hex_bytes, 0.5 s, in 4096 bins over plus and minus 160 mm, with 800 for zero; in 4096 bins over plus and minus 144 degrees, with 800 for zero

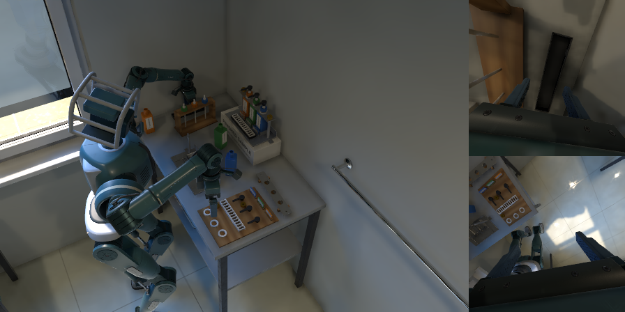R -64 1168 923, 0 100 0, 16 0 -99, 110. L -237 1584 1906, -1 100 1, -46 -1 89, 66. Base. Camera 1640, 1 72 69, 100 -1 0

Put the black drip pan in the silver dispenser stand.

8008008008008008000008167E199980A7FE800671800800800
